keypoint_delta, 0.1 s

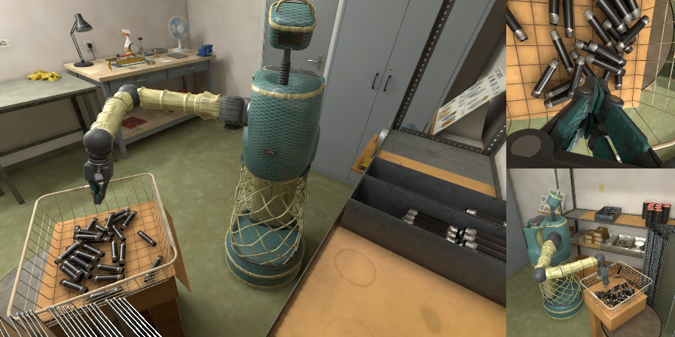R -545 668 706, -19 97 -17, -96 -22 -15, 0. Base. Camera 1587, 3 58 81, 100 -6 0

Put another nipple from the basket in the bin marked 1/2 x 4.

R499503499542509509465493496 B500500500
